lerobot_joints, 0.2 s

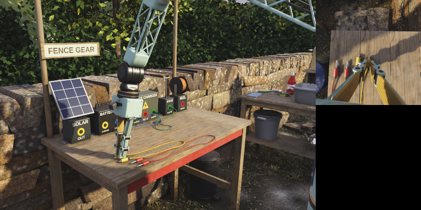R joints -14 58 98 25 22 -92, 817 257 26, 2 17 -99, 99 -13 0, 13. Torso joints 242. Base. Camera -50 941 514, 67 -70 -25, -72 -69 1
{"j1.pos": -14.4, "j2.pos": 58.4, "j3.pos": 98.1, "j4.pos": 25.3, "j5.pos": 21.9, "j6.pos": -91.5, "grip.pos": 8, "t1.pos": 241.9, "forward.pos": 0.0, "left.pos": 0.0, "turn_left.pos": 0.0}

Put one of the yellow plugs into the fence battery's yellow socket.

{"j1.pos": -14.1, "j2.pos": 57.0, "j3.pos": 97.9, "j4.pos": 23.8, "j5.pos": 23.3, "j6.pos": -89.6, "grip.pos": 0, "t1.pos": 242.0, "forward.pos": -0.1, "left.pos": 0.0, "turn_left.pos": 0.0}
